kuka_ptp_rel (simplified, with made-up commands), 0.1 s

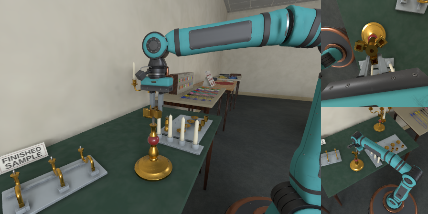R joints -41 -4 101 0 83 101, 477 367 245, 0 0 -100, 86 51 0, 19. Base. Camera 35 679 411, 77 -58 -28, -60 -80 1

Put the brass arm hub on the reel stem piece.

PTP_REL {A1 0.00, A2 0.03, A3 0.15, A4 0.00, A5 -0.18, A6 0.00}
GRIP(0.0)
